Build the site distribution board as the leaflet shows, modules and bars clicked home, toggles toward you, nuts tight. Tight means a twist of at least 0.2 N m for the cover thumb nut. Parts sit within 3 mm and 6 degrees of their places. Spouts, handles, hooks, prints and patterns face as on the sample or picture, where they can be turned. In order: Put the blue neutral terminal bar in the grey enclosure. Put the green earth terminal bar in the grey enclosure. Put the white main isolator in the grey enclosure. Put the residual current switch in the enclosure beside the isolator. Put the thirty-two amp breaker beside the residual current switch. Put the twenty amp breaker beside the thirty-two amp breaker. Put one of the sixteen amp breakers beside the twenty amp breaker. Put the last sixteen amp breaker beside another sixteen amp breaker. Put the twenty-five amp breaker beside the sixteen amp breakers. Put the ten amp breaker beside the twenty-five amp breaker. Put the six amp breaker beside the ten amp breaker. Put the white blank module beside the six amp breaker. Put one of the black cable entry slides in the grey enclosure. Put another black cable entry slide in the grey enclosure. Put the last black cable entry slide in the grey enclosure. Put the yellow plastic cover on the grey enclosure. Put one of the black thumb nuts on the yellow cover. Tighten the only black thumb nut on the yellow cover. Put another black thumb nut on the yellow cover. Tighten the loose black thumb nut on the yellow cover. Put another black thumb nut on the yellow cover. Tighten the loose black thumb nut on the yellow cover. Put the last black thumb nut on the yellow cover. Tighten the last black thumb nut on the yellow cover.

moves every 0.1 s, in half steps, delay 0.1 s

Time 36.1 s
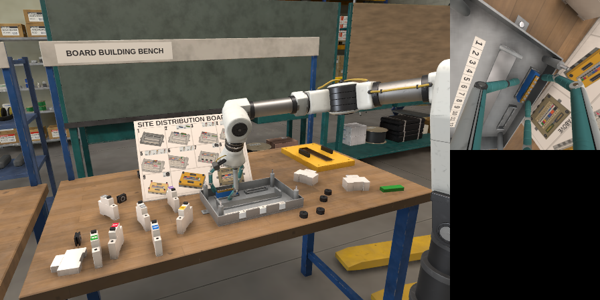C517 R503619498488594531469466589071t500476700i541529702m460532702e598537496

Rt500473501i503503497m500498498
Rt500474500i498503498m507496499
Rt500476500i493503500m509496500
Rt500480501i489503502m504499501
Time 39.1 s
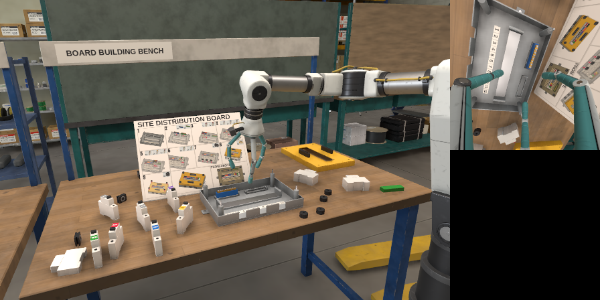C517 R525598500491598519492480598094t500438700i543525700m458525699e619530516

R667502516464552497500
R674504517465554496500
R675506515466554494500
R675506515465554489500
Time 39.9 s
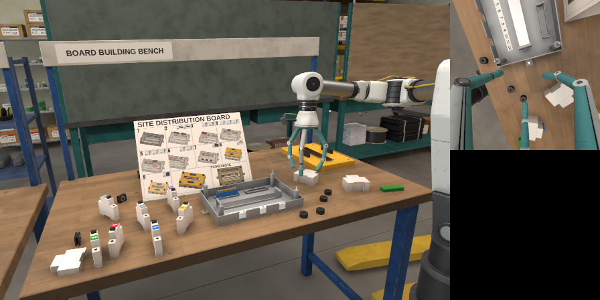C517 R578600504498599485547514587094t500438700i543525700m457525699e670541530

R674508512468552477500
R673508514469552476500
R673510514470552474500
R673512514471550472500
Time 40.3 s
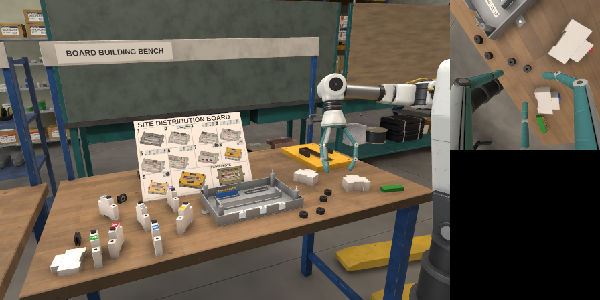C517 R606601506502595469571520567094t500438700i543525700m457525699e696542527

R673516514470548469500
R671520513470548469500
R671528513471546468500
R666534514473544466500
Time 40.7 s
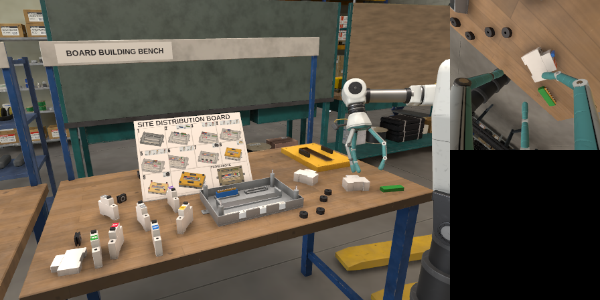C517 R633604507506588453589517542094t500438700i543525700m457525699e718540518

R655538511475540467500
R636538509479534469500
R604532506484526476500
R573524503490518483500
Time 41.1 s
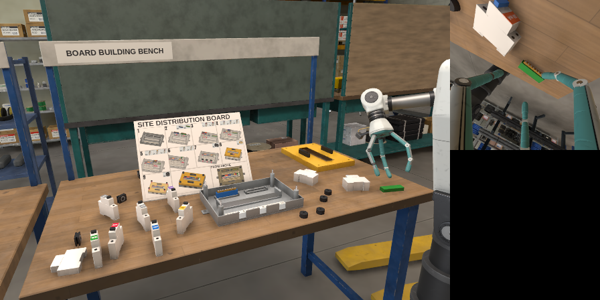C517 R657609509508579440598505520094t500438700i543525700m457525699e730536511

R539512500
R518504499498504495500
R505500498
hold
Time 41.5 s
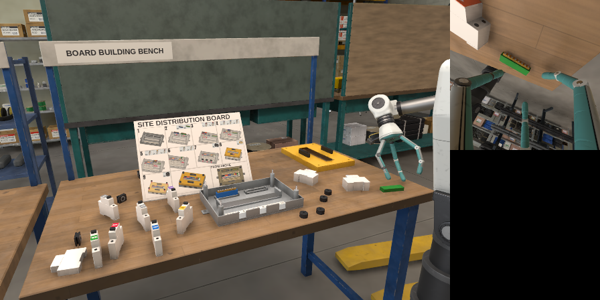C517 R664611509509577436599500514094t500438700i543525700m457525699e732536509

hold
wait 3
R497496497
hold
hold
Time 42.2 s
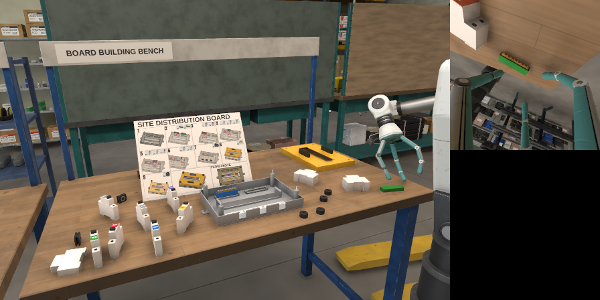C517 R664611509509577436599500514094t500438700i543525700m457525699e732536509

hold
R499498497
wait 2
R499498497t500485501i479487500m520488500
Rt500484500i483490502m517490502
Rt500484500i483490502m516490502
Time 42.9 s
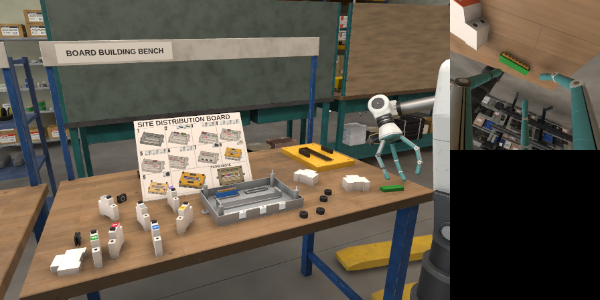C517 R664611509509577436599500514080t500425701i527516700m472516700e732536510

Rt500485499i483490500m517490500
Rt500487499i481489498m519489498
Rt500487498m514492498
Rt500487497
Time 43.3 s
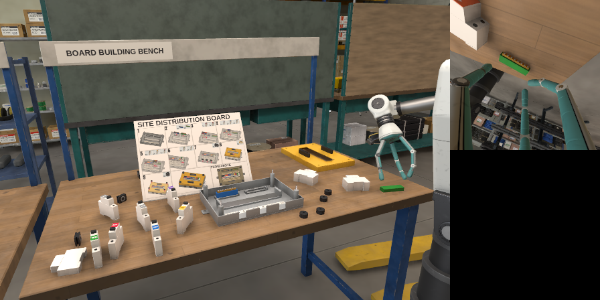C517 R664611509509577436599500514061t500407699i508505700m492504700e732536510

hold
hold
Rt500499500
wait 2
R499502497
R499508497
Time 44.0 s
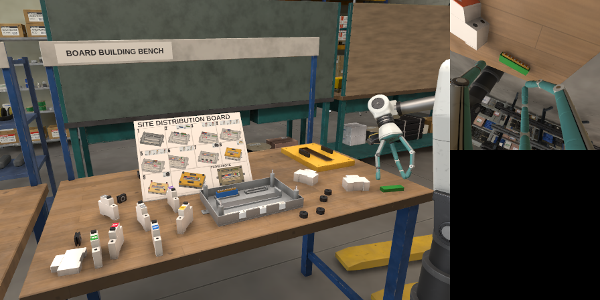C517 R664612509509577436599500514065t500398697i506504700m494503699e732536510

R501522498
R501532498
R501540498
R499540497
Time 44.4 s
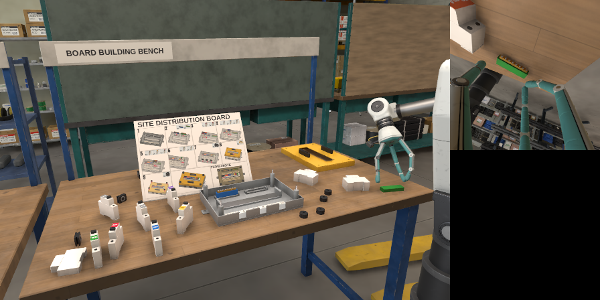C517 R664616509509576436599500514065t500398697i506504700m494503699e731537510

R497534497
R495526496
R493516495
hold
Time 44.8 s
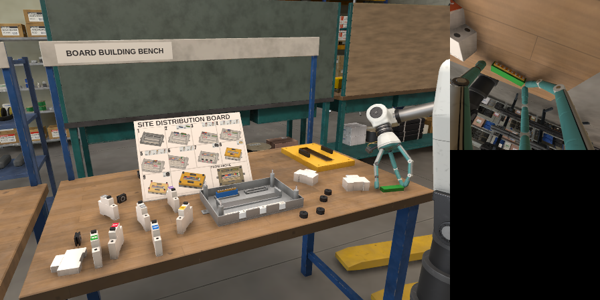C517 R664621509509576436599500514065t500398697i506504700m494503699e730539510

hold
R497500497i500499500
Ri501498501m501500500
Ri502498501
Ri503497501
Ri505498501
Rt500508502i504499501m504498498
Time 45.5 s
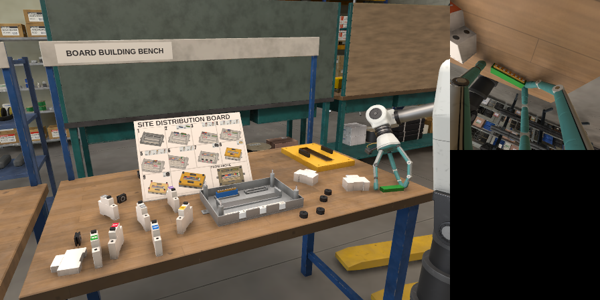C517 R663621509509577436599500514064t500398697i504503699m493503700e730540510

Rt500512502i499498499
Rt500511501i498498497
Rt500512501i496497496
Rt500514501i497499498
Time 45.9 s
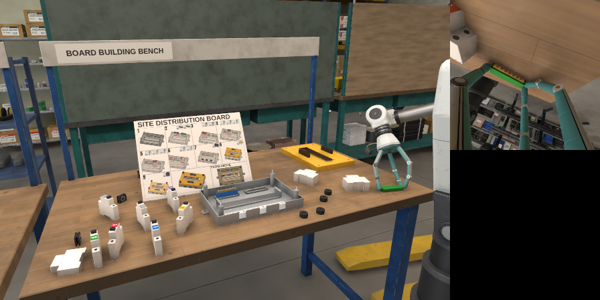C517 R663622509509577436599500514054t500411699i504502698m494502699e730540510

Rt500517501i498499500
Rt500519502i497497500m504498499
Rt500524502i496493499m506493497
Rt500528502i495488498m509488495
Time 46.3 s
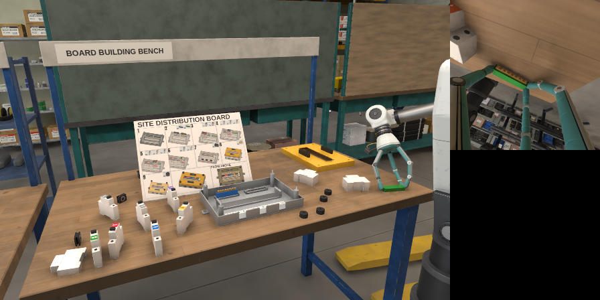C517 R663621509509577436599500514053t500419699i504507699m494507700e730540510

Rt500532502i494483496m512483492
Rt500533502i493477493m514478489
Rt500533502i492472490m516473487
hold
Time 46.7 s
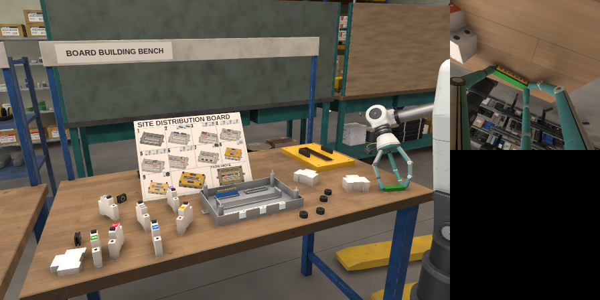C517 R663621509509577436599500514051t500420698i504506699m495506699e730540510

hold
R497488497501502498500
R497476497504504495500
R493458491513510484500
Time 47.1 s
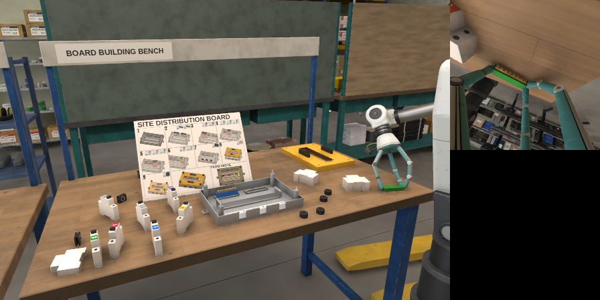C517 R663621509509577437599499513050t500418698i505504699m496504698e730539510

R489444484524518471500
R484438476538528453500
R478438471552538440500
R473444466565546432500e460490531
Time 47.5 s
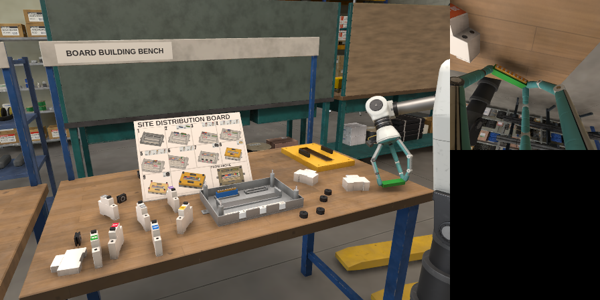C517 R662613507519584449597477499050t500418698i505504699m496504698e729537511

R472454464574552430500e440500542
R470468463580556432500e416498553
R471482461584556436500e397488562
R470496463590556443500e375474567
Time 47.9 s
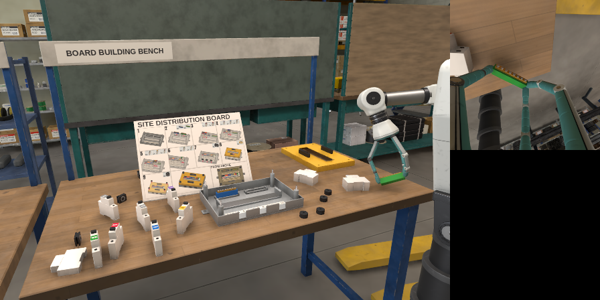C517 R659608503541588476578453459050t500418698i505504699m496504698e717536519

R471510461594554449500e346464568
R473524462598552455500e320458563
R475536463598550460500e299460552
R479544469592544468500e300470533
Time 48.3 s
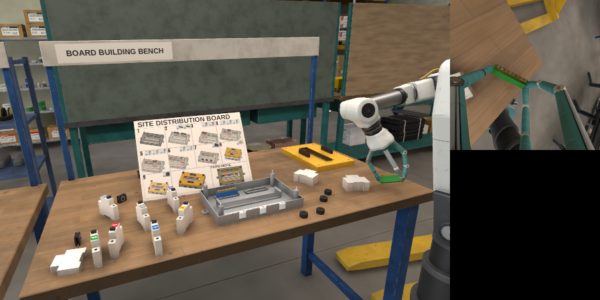C517 R656610499561579505549467419050t500418698i505504699m496504698e690531530

R483546473581536474500e316482516
R491540481562526483500e359490502
R495532487542516490500e406500496
Re451496496
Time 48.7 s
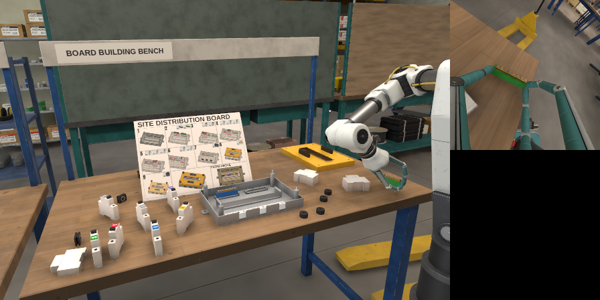C517 R654616497572566522532496405050t500418698i505504699m496504698e664529531

R500510496510504498500
hold
R499500497502502501500
hold
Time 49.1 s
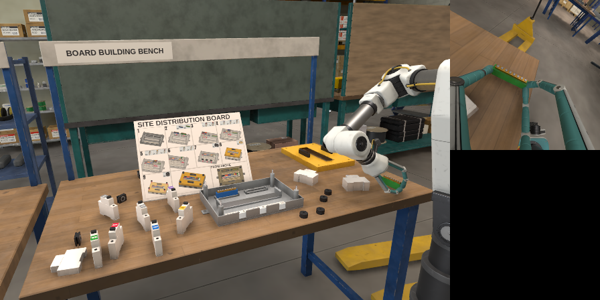C517 R654617497573564523531500405050t500418698i505504699m496504698e661529531

hold
hold
R500500496
R500504496e494492499
R500508496e487488499
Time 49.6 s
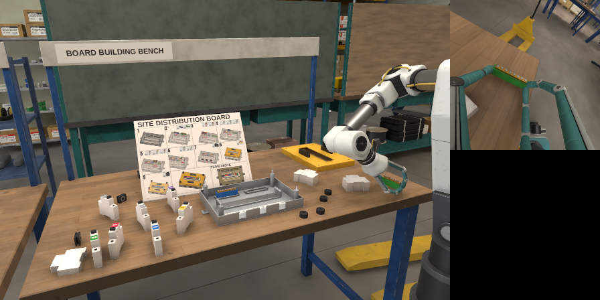C517 R654618497573565523530500405050t500418698i505504699m496504698e661529531

R499510497e483482499
R499512497
R498512499
R499512497
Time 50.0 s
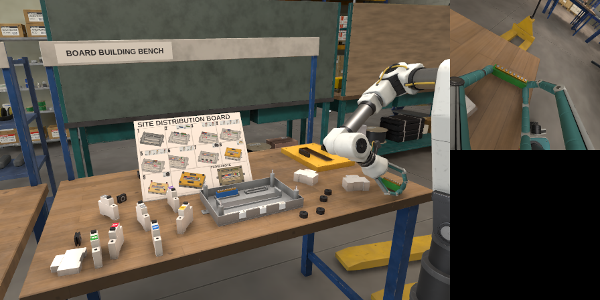C517 R654620497573564523530500405050t500418698i505504699m496504698e658527531

R499512497
hold
R499498497
R501496498
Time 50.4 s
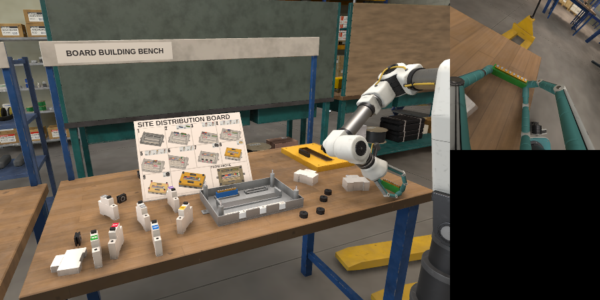C517 R654621497573564523530500405050t500417698i506504699m497504698e657528531

hold
hold
hold
hold
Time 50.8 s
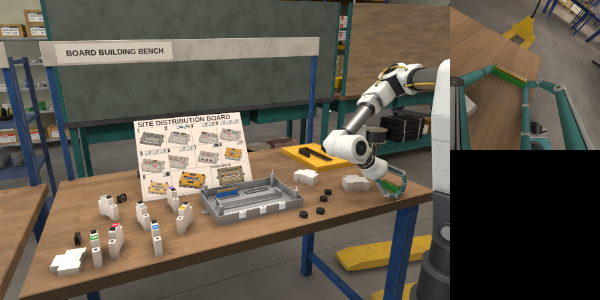C517 R654621497573565523530500405050t500417698i506504699m497504698e658528531

Rt500502501i504502500m496502500
Rt500490500i511506500m486508500
Rt500492501i516508499m486507498
Rt500492501i514507500m485508499
Rt500488498i500500501m482508502
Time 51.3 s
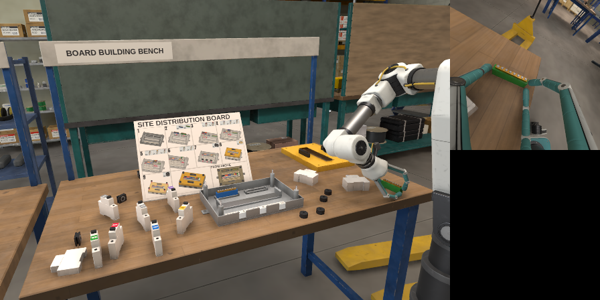C517 R654621497573565523530500405071t500408698i519510698m491509695e658528531

Rt500485496i492496501m482507506
Rt500487496i491495500m488501506
Rt500494498m493496505
Ri498499500m496493505
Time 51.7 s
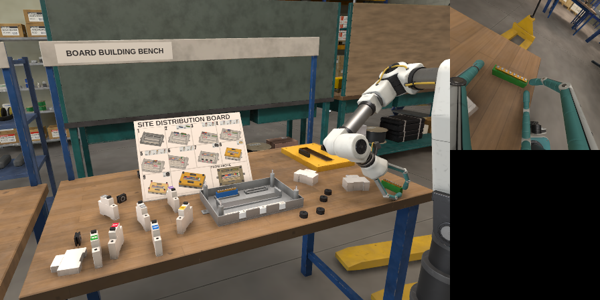C517 R654620497573565523530500405080t500392694i513508699m489510697e658527531

Rm496492505
Rm494495504
Rm491500503
Rm487505500
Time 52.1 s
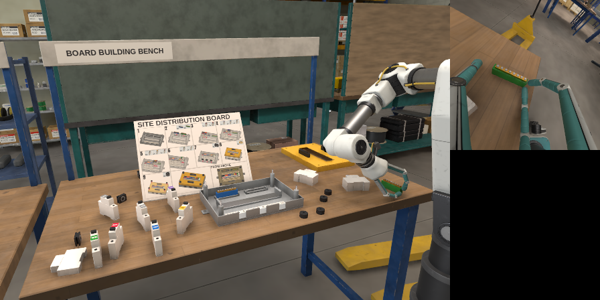C517 R654620497573565523530500405075t500391694i512507699m492503700e658528531

Rm487508498
Rm490509497
R501502494m487512499
R502500490m487512502
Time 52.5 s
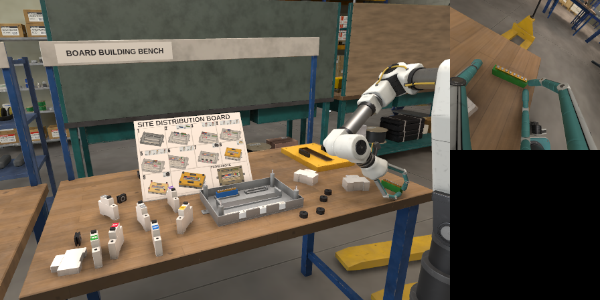C517 R654620497573565523530500405079t500391694i512507699m490510695e658528531

R503488488m486509506
R502474490m493500506
R501448494498496499500m499491505
R501424498493492501500m504487504e518434504
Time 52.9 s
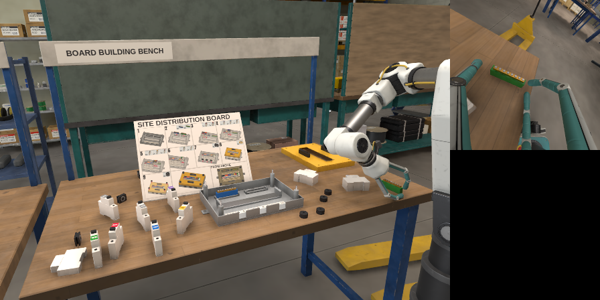C517 R655617496573565523531500405083t500391694i512507699m482511701e659526531

R501406503481482505500t500503501m506493500e537400505
R501404507467472510500t500504502i501500500m503501498e563396501
R503418512451456513500t500504502i501501500m500504498e607410501
R505434518439440519500t500503502e638428493
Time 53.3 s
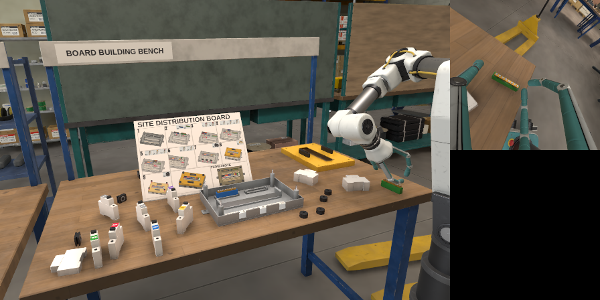C517 R654604497567571522543488411076t500395696i513507699m488506700e667511532

R508456521433426523500t500502501
R507472523432418527500
R507488525434410530500t500501500e694502460
R507502525438406532500
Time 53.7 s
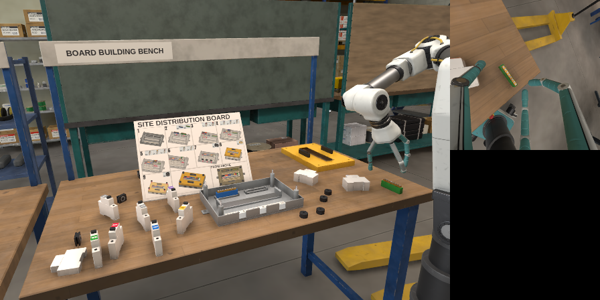C517 R654600501547587516577468444076t500397697i513508699m487507700e692505529

R507516525446402533500
R507526525452402536500
R505534524461408535500
R506538522469418532500
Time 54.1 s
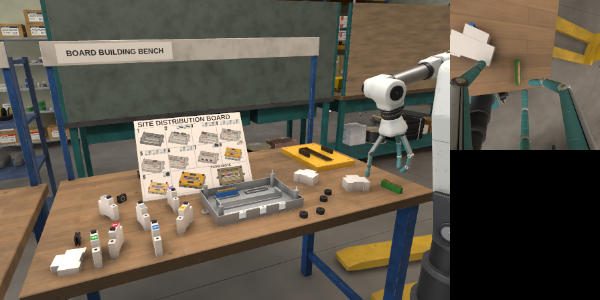C517 R654604505523597508597477499075t500398697i513508699m487507700e720511519

R504534517481436524500
R501526512488456517500
R499516506493474510500
hold
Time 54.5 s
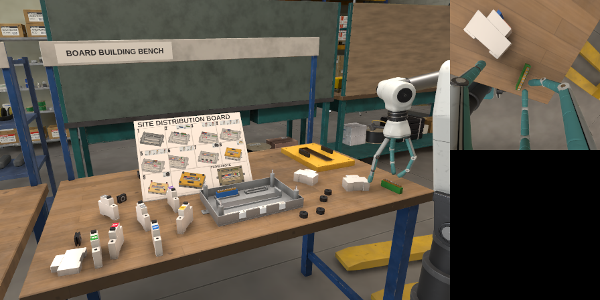C517 R654609507510599504595489528075t500398697i513508699m487507700e732516511

hold
hold
hold
hold
Rt500511502i516509500m484509500
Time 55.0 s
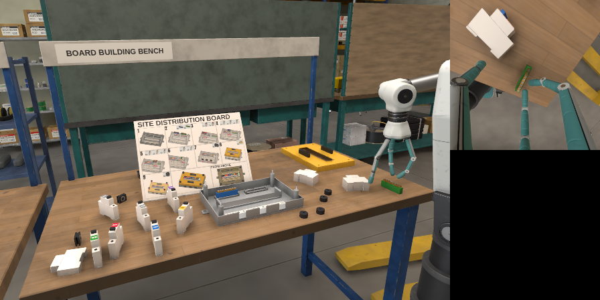C517 R654610507509600503595490531075t500398697i513508699m487507700e733517511

Rt500525507
Rt500534508
Rt500534505
Rt500534502
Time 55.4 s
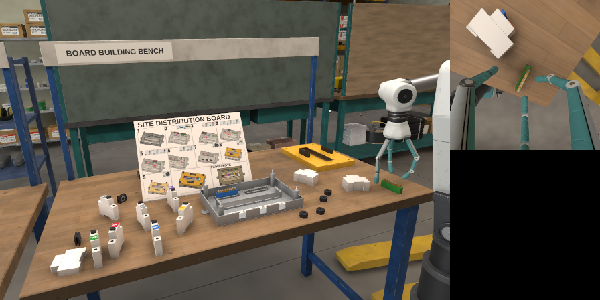C517 R654610507509600503595490531074t500436706i529517699m471516700e733517511

Rt500529499
Rt500523497
Rt500516495
Rt500512495
